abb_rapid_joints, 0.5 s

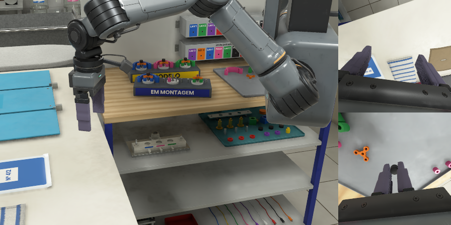R joints 27 134 -86 95 -38 34 -9, 38 -755 90, -1 0 -100, -98 20 0, 16. L joints 138 -6 126 78 74 53 -153, 529 414 306, 0 0 -100, 0 100 0, 94. Torso joints 379. Base. Camera 190 1344 770, 14 -90 -42, -99 -17 2
T_ROB_R: MoveAbsJ [27.4,134.0,-85.8,95.1,-37.9,33.8,-8.6], vmax, fine, tool0;
T_ROB_R: g_MoveTo 16.1;
T_ROB_L: MoveAbsJ [138.4,-6.2,126.1,78.0,74.2,52.7,-153.4], vmax, fine, tool0;
T_ROB_L: g_MoveTo 94.0;
Set_torso [379.2];
Set_base [0.0,0.0,0.0];

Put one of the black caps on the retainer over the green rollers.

T_ROB_R: MoveAbsJ [24.5,134.5,-68.5,108.1,-44.7,28.1,-1.1], vmax, fine, tool0;
T_ROB_R: g_MoveTo 0.0;
T_ROB_L: MoveAbsJ [138.3,-6.2,126.1,78.1,74.2,52.6,-153.5], vmax, fine, tool0;
Set_base [0.1,0.0,0.0];
